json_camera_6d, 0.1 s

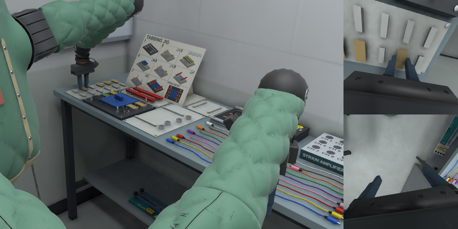R 186 153 758, -6 92 39, 19 -38 91, 110. L -452 -143 1939, -5 92 39, -69 25 -68, 24. Base. Camera 1500, 5 -92 -39
{"right": {"position": [0.186, 0.153, 0.758], "rotation": [-0.980, -0.125, 0.153, 0.189, -0.377, 0.907], "gripper": 0.110}, "left": {"position": [-0.452, -0.143, 1.939], "rotation": [0.724, 0.306, -0.619, -0.688, 0.250, -0.681], "gripper": 0.024}, "base": [0.000, 0.000, 0.000]}

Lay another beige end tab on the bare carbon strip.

{"right": {"position": [0.186, 0.153, 0.758], "rotation": [-0.980, -0.124, 0.153, 0.189, -0.377, 0.907], "gripper": 0.110}, "left": {"position": [-0.452, -0.144, 1.938], "rotation": [0.724, 0.305, -0.619, -0.688, 0.252, -0.680], "gripper": 0.018}, "base": [0.000, 0.000, 0.000]}
